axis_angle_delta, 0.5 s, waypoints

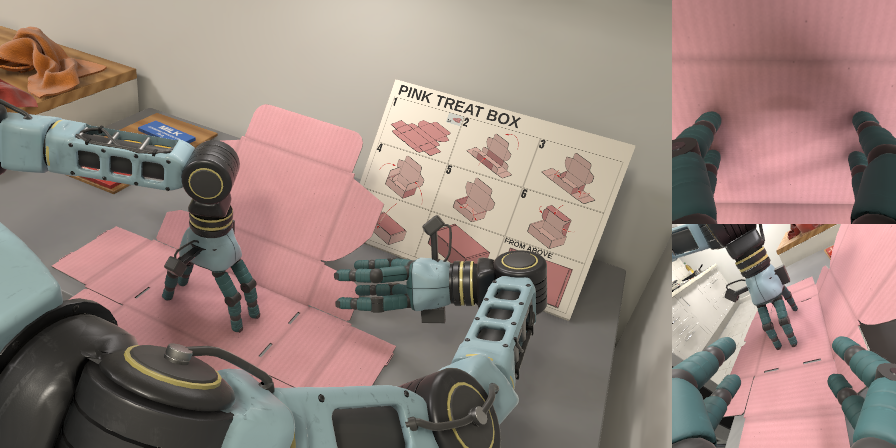R 534 -193 108, -21 93 -29, 90 7 -42, 80, tips 19 -48 131, 19 48 131, -19 48 131, -19 -48 131. L 482 13 16, -1 -1 -100, 1 100 -1, 109, tips 20 65 131, 19 -61 133, -19 -66 131, -19 67 130. Base. Camera -106 -411 633, 78 32 -54, 44 -89 11

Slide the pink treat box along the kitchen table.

right position: -5.9 1.1 -0.8; rotation: -0.30 -0.62 0.73 53.9; index: 0.0 -0.1 0.0; middle: 0.0 0.0 0.0; ring: 0.0 0.0 0.0
left position: 3.1 6.7 0.7; rotation: 0.40 -0.82 0.41 0.9; gripper: 11.0; thumb: -0.2 0.1 0.0; index: 0.0 -0.3 -0.1; middle: 0.0 0.1 0.1; ring: 0.0 -0.2 0.1
base: 0.0 0.0 0.0
